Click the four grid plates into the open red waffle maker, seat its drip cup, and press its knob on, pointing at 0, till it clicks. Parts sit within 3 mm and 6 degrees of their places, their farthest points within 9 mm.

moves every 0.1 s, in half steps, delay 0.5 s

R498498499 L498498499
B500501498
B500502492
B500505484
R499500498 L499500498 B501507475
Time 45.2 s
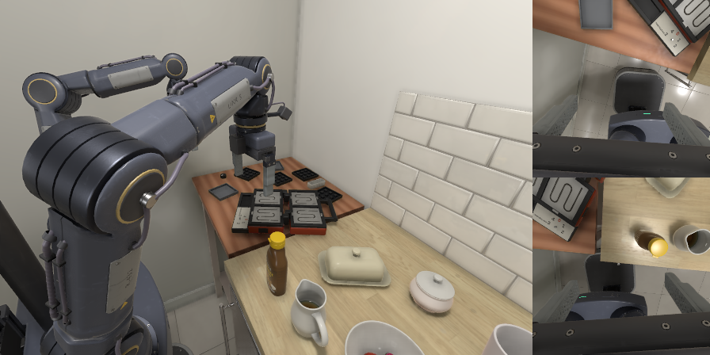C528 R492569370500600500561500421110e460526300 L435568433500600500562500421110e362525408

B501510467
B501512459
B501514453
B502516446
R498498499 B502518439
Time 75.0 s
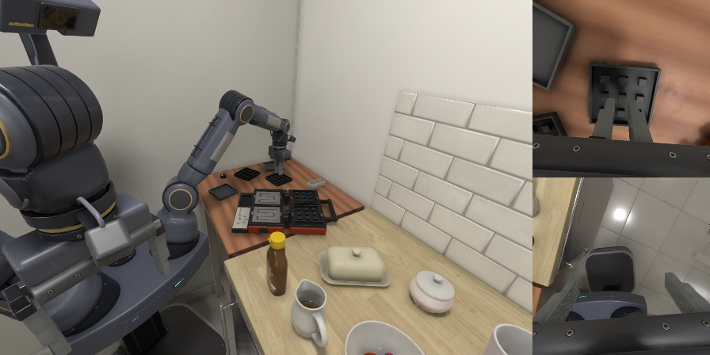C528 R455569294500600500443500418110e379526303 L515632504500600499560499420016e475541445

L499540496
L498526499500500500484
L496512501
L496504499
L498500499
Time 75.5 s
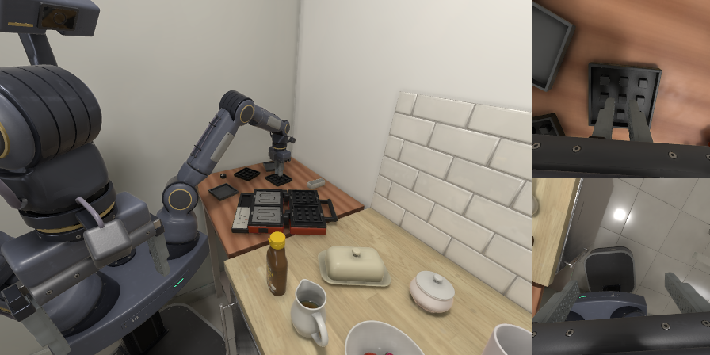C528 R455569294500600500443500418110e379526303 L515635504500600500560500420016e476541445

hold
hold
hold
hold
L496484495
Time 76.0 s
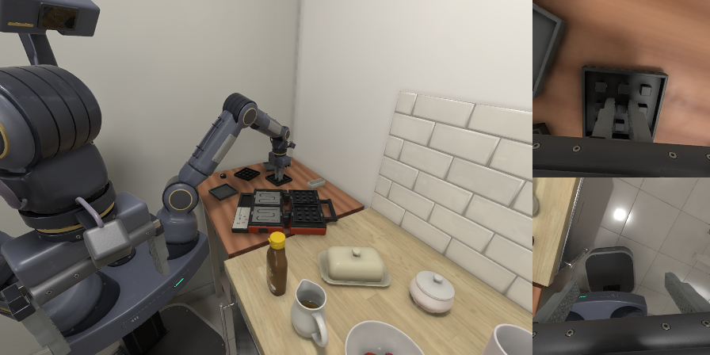C528 R455569294500600500443500418110e379526303 L515640504500600500560500420012e478543446

L494464487500504500500
L487444462500514500500
L481434437500524500500
L478440419500530500500
L476452411500532500500
L474462406500532500500
L473468404500532500500
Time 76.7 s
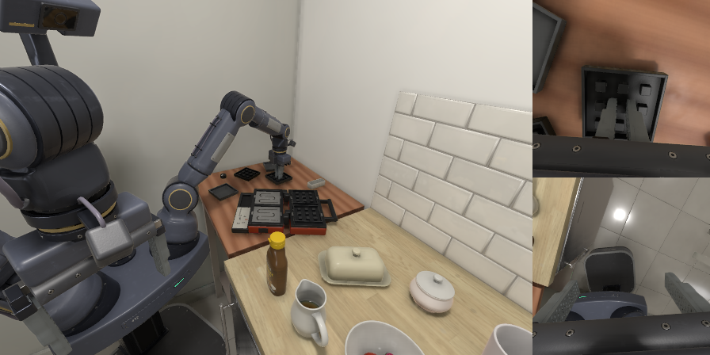C528 R455569294500600500443500418110e379526303 L515635502500600500559500419011e476541445

L473474404498532501500
L473476402498534501500
L473482402500532500500
L473490402500532500500
L478508421498528501500
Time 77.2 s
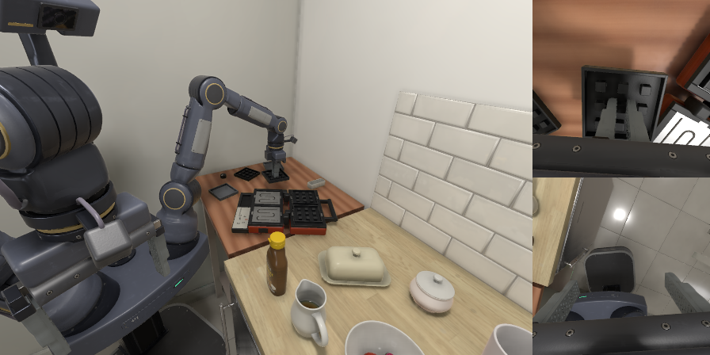C528 R455569294500600500443500418110e379526303 L509623479500600501534501406011e455528439

L485520444498522501500
L490516472498512501500
L495504491
hold
hold
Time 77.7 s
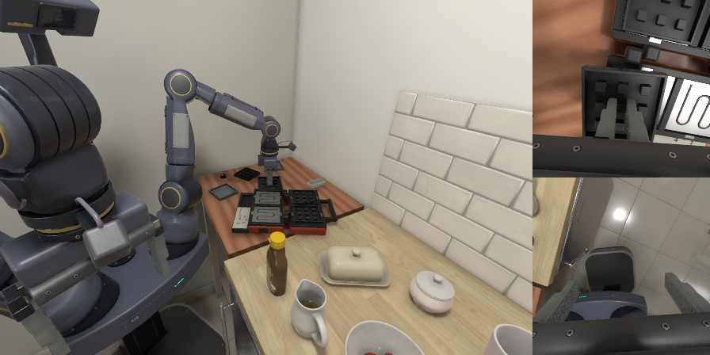C528 R455569294500600500443500418110e379526303 L503619453501600501504501400011e434525442

L499516502
L499532502
L499532502
L498522501
L498514501
L496512501
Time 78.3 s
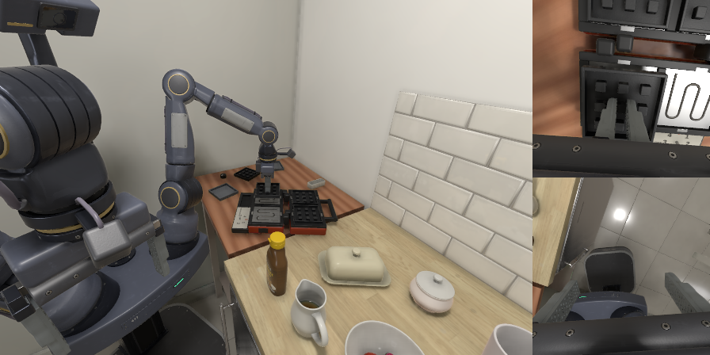C528 R455569294500600500443500418110e379526303 L501622448500600500497500400011e433525443

L498514501501500498500
L498516501
L498522501
L498528501
L498528501500500500500
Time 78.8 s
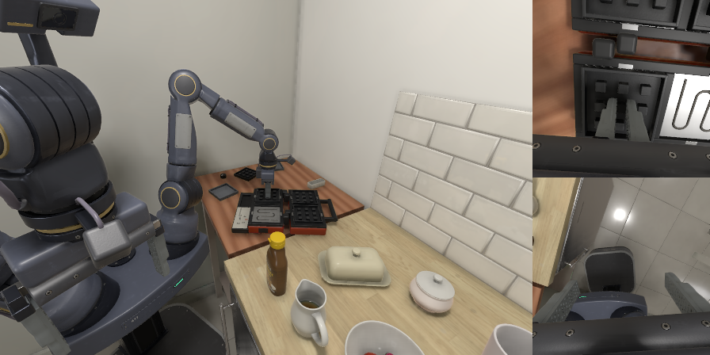C528 R455569294500600500443500418110e379526303 L502629448500600500497500400011e438525442

L498524501
L498510501
L498496501
L498492501
hold
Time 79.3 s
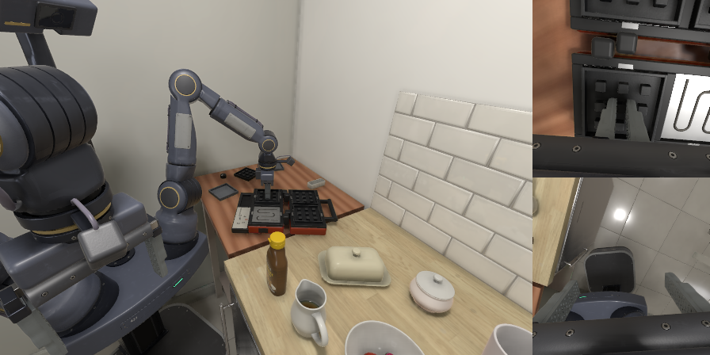C528 R455569294500600500443500418110e379526303 L501630448501600500497500400011e438525441

hold
hold
L498496501500500500510
L498498501500500500505
hold
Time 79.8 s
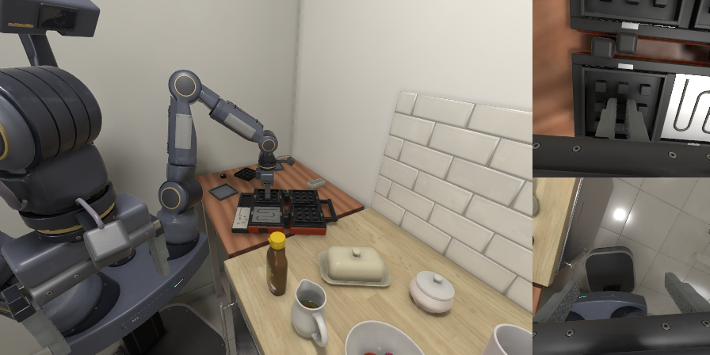C528 R455569294500600500443500418110e379526303 L501630448501600500497500400011e437525442

hold
hold
hold
hold
L498500501
hold
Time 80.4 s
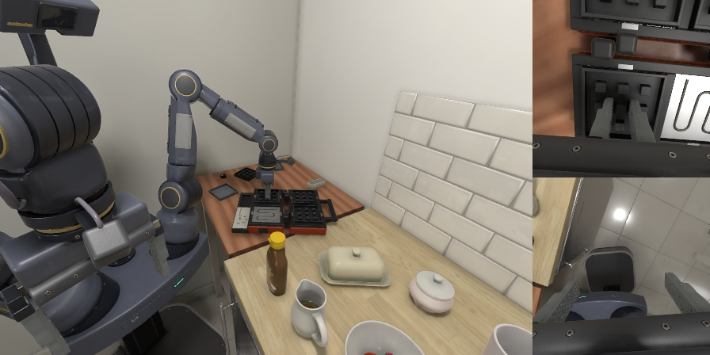C528 R455569294500600500443500418110e379526303 L502629448501600500497500400020e438525442

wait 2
L496480501
L495458505500496500500
L487442528499482498500
L476440556500468500500
L467464582500462500500
L462492596500462500500
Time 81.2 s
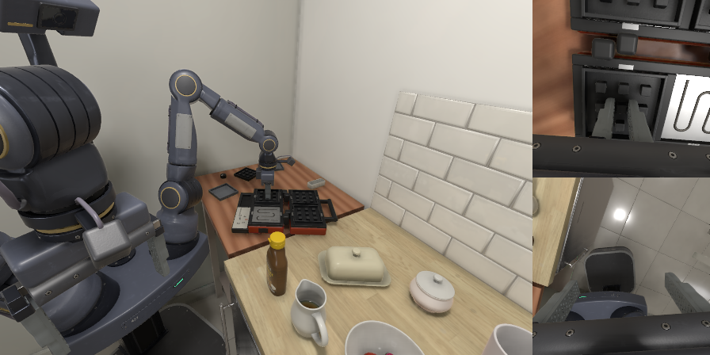C528 R455569294500600500443500418110e379526303 L502629448500600500497500400016e438525442

L459514600500460500500
L460522602500460500500
L460526602500460500500
L461526600500462500500
L460528602502460501500
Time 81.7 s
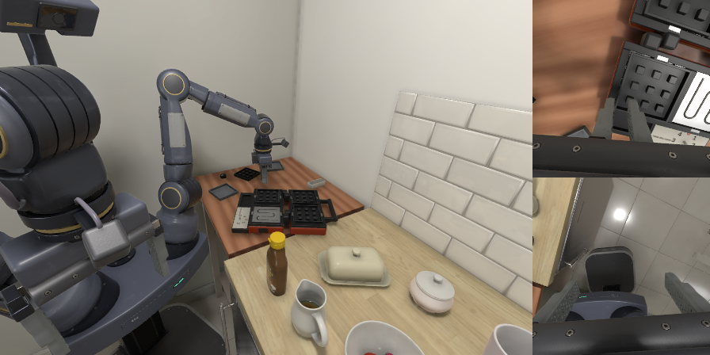C528 R455569294500600500443500418110e379526303 L496618462501600500520500402016e428525443

L461528600502460501500
L461526600502462499500
L459526600500462500500
L467522584500468500500
L473520568502474499500
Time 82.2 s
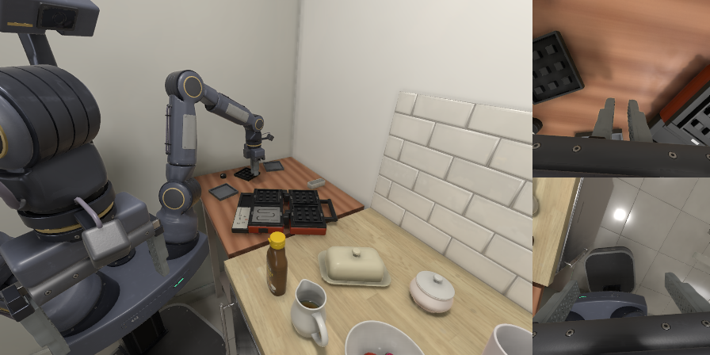C528 R455569294500600500443500418110e379526303 L486624489501600499554499416016e437525440

L485510535502484499500
L492502510
hold
hold
L499498498
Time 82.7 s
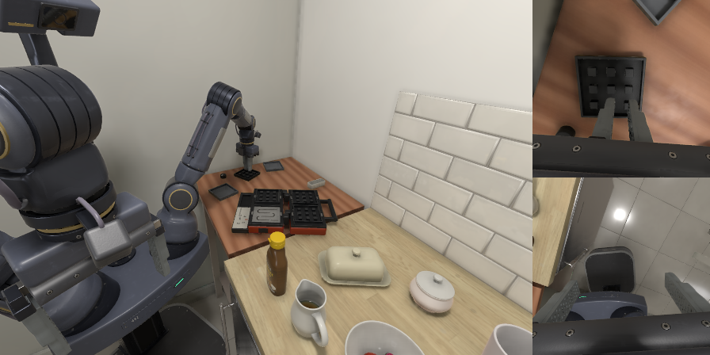C528 R455569294500600500443500418110e379526303 L476631514500600500578500438016e466535444

hold
L498508499
L499528496498502499500
L499538496
L499532498
L498520499500500500484
